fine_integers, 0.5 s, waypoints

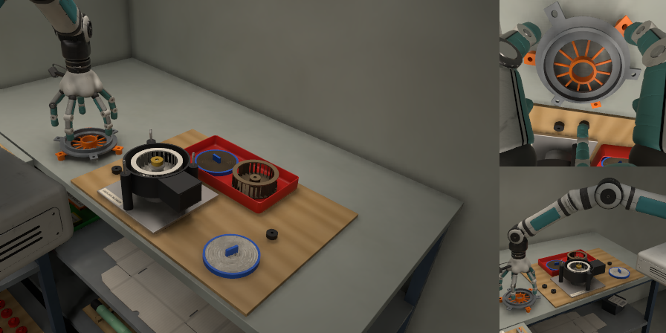R 585 464 82, 0 0 -100, 67 -74 0, 143, tips 0 -80 147, 76 -25 147, 47 65 147, -47 64 147, -76 -25 147. Base. Camera -59 -485 652, 71 46 -53, 58 -81 7
58484,46363,8182,-29300,-11277,49,14349,0,-7977,14698,7560,-2461,14675,4708,6476,14688,-4683,6412,14711,-7610,-2463,14702,0,0,0

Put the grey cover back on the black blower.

58516,46439,3641,-29306,-11382,-13,14363,0,-7888,14700,7593,-2480,14666,4723,6512,14679,-4704,6444,14702,-7645,-2479,14693,-4,-3,1
